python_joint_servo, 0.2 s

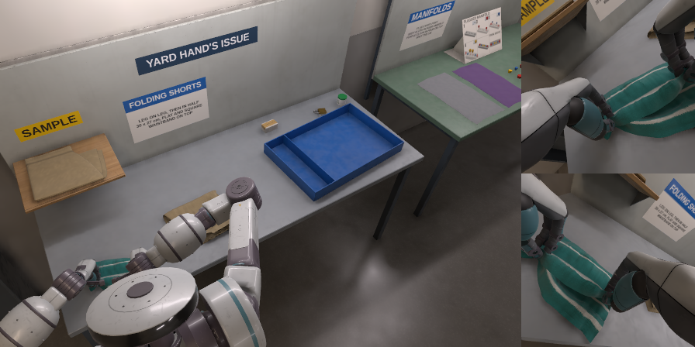R joints 115 36 -106 132 -141 94 -66, 578 -43 862, 2 0 -100, 97 -24 2, 0, tips 23 53 152, 25 71 155, 5 62 151. L joints 81 55 -66 127 39 -70 52, 640 136 851, 2 -1 -100, -95 31 -3, 0, tips 24 -52 151, 31 -71 155, 6 -66 153. Torso joints 416. Base. Camera -345 8 2328, 57 -38 -73, -53 -85 2
right.servo_j([2.004, 0.637, -1.852, 2.310, -2.453, 1.637, -1.148])
right.gripper.move(0.000)
right.move_thumb(0.023, 0.053, 0.152)
right.move_index(0.025, 0.071, 0.155)
right.move_middle(0.005, 0.062, 0.151)
left.servo_j([1.413, 0.959, -1.160, 2.211, 0.673, -1.223, 0.911])
left.gripper.move(0.000)
left.move_thumb(0.024, -0.052, 0.151)
left.move_index(0.031, -0.071, 0.155)
left.move_middle(0.006, -0.066, 0.153)
torso.move(0.416)
base.move(0.000, 0.000, 0.000)

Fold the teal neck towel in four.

right.servo_j([1.991, 0.616, -1.854, 2.310, -2.454, 1.679, -1.107])
right.move_thumb(0.026, 0.082, 0.139)
right.move_index(0.029, 0.045, 0.144)
right.move_middle(0.006, 0.056, 0.149)
left.servo_j([1.414, 0.968, -1.162, 2.206, 0.696, -1.189, 0.864])
left.move_thumb(0.025, -0.079, 0.138)
left.move_index(0.029, -0.048, 0.145)
left.move_middle(0.007, -0.060, 0.149)
